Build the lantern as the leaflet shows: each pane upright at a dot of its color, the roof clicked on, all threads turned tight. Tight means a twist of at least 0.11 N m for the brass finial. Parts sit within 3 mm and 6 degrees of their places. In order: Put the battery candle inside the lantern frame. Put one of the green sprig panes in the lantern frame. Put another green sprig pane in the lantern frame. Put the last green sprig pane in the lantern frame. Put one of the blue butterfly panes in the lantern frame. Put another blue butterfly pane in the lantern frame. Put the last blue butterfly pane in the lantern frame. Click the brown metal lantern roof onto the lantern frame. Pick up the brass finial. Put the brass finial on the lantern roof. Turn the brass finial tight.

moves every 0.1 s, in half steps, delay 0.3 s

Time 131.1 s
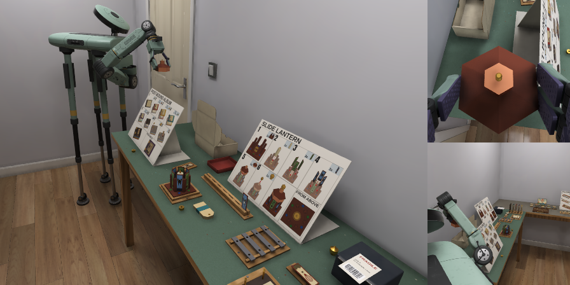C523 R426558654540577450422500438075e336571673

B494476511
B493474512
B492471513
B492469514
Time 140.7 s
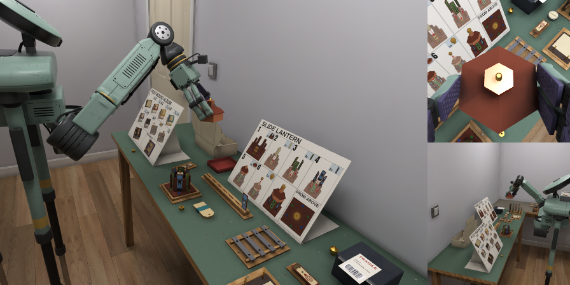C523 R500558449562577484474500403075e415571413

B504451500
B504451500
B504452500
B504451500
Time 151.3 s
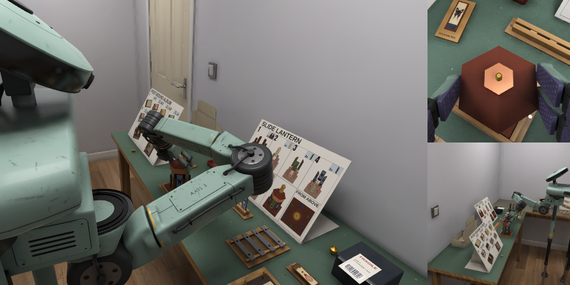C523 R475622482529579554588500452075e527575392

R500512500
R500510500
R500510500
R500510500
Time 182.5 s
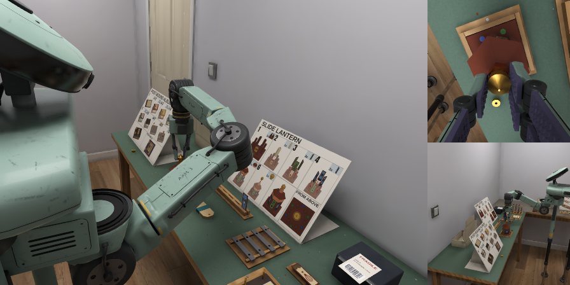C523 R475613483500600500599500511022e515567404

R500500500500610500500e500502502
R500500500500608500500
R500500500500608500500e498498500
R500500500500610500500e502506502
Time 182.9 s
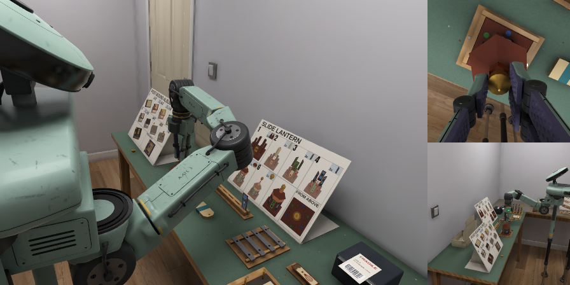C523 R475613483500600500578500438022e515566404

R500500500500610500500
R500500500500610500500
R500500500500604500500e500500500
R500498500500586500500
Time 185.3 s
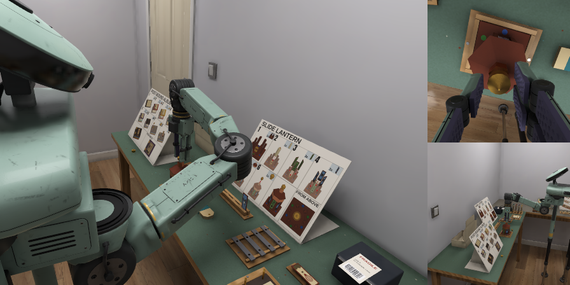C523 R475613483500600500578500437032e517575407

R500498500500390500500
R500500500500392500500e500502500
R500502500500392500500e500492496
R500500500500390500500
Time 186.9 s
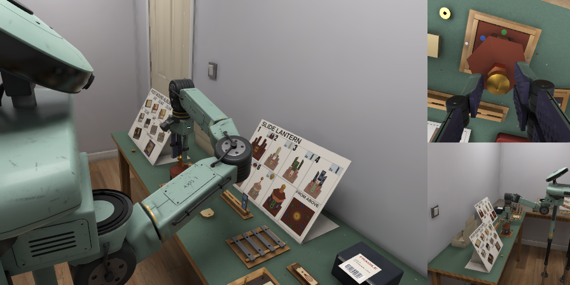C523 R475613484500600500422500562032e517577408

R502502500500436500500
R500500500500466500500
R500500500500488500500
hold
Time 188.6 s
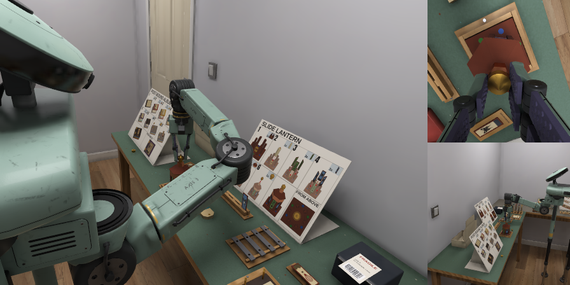C523 R475613484500600500401500489022e517579408

R498500500500578500500
R498500500500598500500
R498500500500610500500
R498500500500610500500e495472490
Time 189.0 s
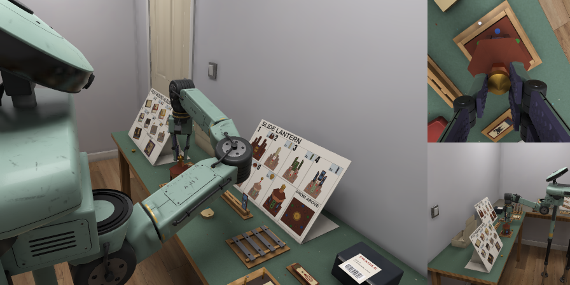C523 R475613484500600500401500511022e517578408

R498500500500614500500
R498500500500610500500
R498500500500610500500
R498500500500614500500
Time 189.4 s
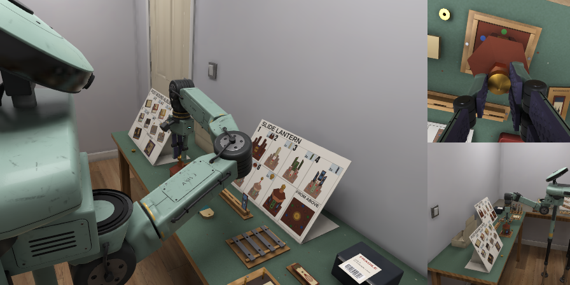C523 R475613483500600500438500578022e517573406

R498500500500612500500
R498500500500612500500e498492498
R498500500500612500500
R498500502500614500500e500504502
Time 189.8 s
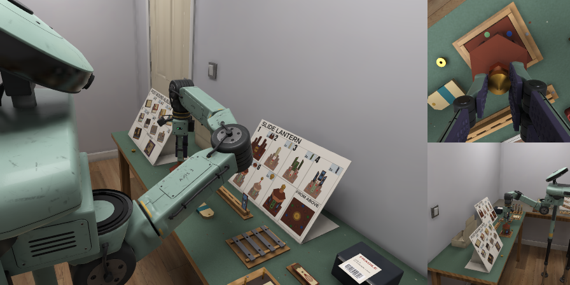C523 R475613483500600500513500599022e515568404

R498500502500610500500e502508502
R500498502500612500500
R500498500500612500500e502502500
R500498500500610500500
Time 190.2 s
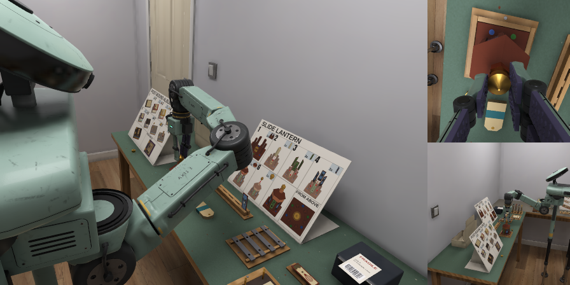C523 R475613483500600500580500560022e515566404

R500498502500612500500e500498498
R500498502500614500500e500504502
R500498500500610500500
R500498500500612500500e500500498
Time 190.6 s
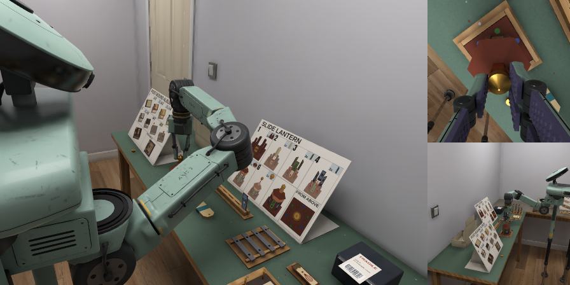C523 R475613483500600499599500484022e515567404

R500498500500612500500e500502500
R500498500500610500500
R500498500500598500500e500502502
R500498500500582500500e503510506
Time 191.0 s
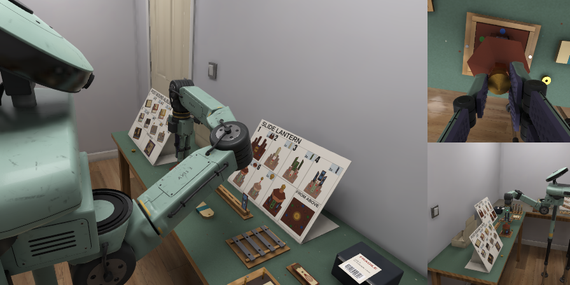C523 R475613483500600500557500418022e515566404

R500498500500562500500
R500498500500544500500
R500498500500536500500
R500498500500532500500
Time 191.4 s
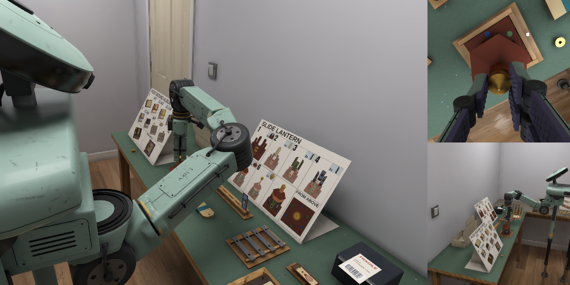C523 R475613484499600500494500400022e515567404

R500498500500522500500
hold
hold
hold
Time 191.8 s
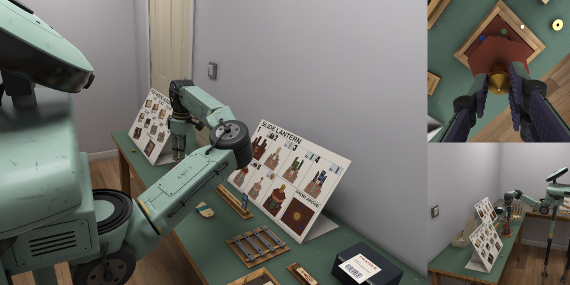C523 R475613484500600500471500404022e515566403

hold
hold
R500496500
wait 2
R500496500500514500500
R500496500500528500500
R500496500500534500500
R500496500500532500500
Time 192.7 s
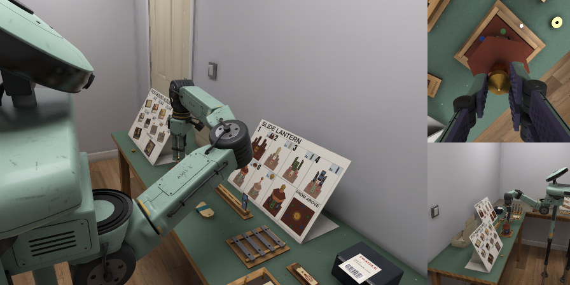C523 R475613484499600500468500405022e515565403

R500496500500522500500
hold
R500496500500504500500
hold
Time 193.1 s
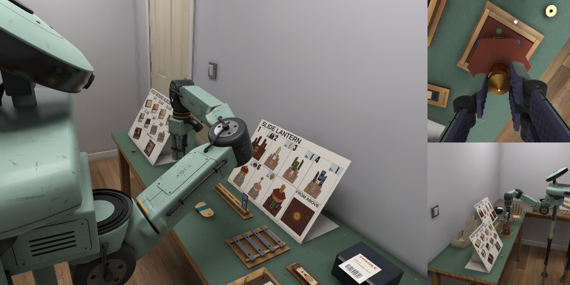C523 R475613483499600500449500414022e514564403

R500496500500502500522
hold
hold
hold
hold
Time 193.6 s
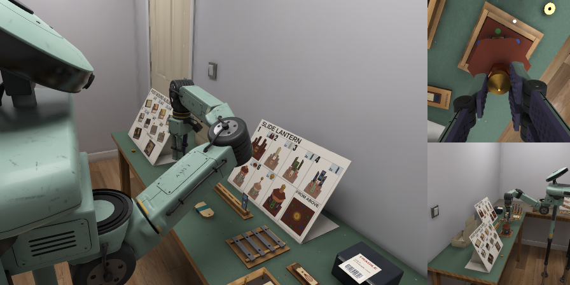C523 R475613483499600500447500415022e514563402

hold
R500498500500500500526
R500482500
R500460500502498500500e494492501
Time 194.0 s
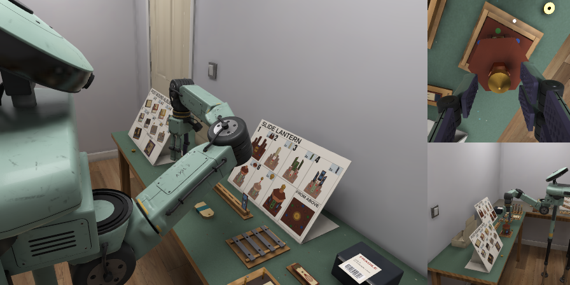C523 R475613484499600500447500415044e514563402

R497444494510498499500e507498489
R497442486522498496500e525500469
R497456472539500492500e552516442
R494470460557500488500e572538422
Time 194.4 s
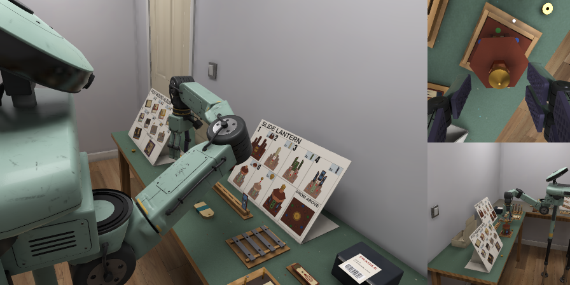C523 R475609483500600500447500415063e513562402

R494478456565500489500e573540406
R494478458563500490500e557524406
R493484471544500494500
R494492482524498496500
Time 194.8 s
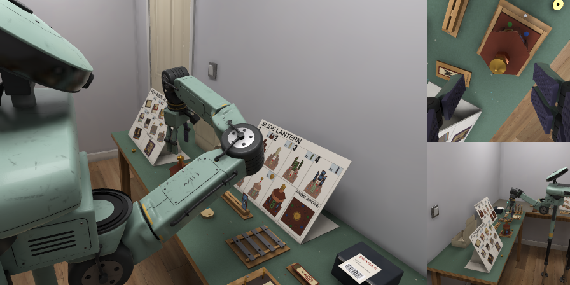C523 R474600478505596527448526418070e523566392

R493494493514496497500e516558516
R493492493512496497500e515634573
R499500494510500499500e504664594
R504506498504504502500e494604561
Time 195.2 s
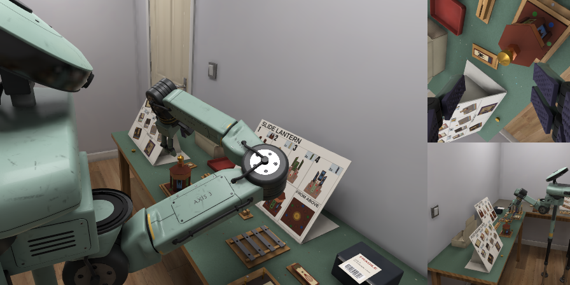C523 R473596472510581558451554432070e531569377

Re494538525
R500500498
hold
hold
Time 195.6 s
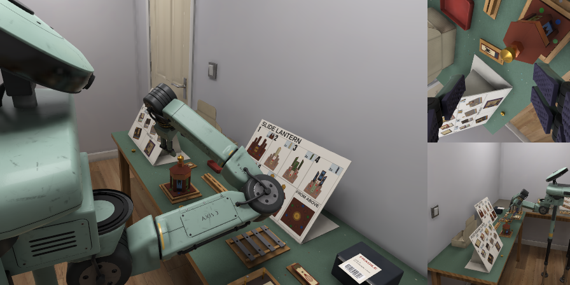C523 R473595471510576564451560436070e533594390

hold
hold
hold
hold
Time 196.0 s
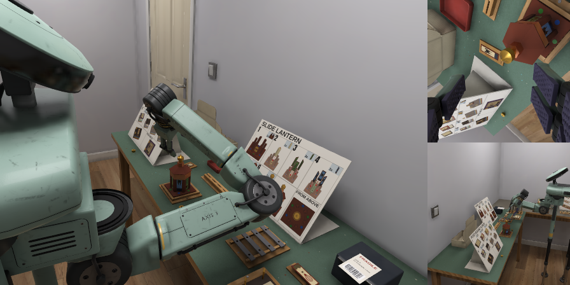C523 R473595470510577563451559436070e533595391

hold
hold
hold
hold
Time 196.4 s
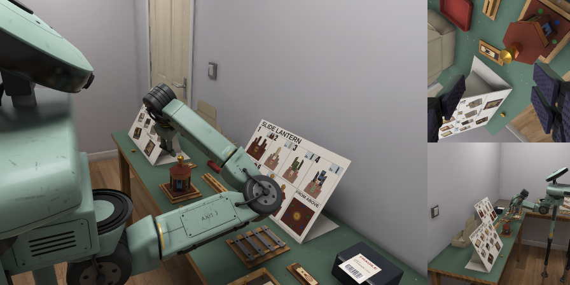C523 R473595470510577563451559436070e532595391

hold
hold
hold
hold
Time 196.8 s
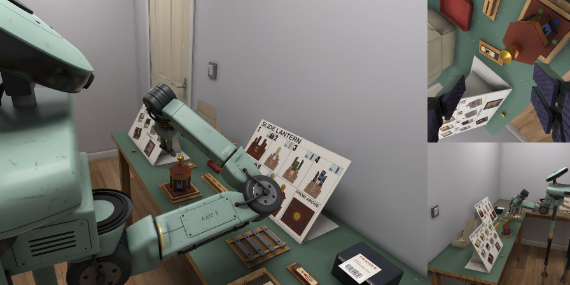C523 R473595470510577563451559436070e532595391

done
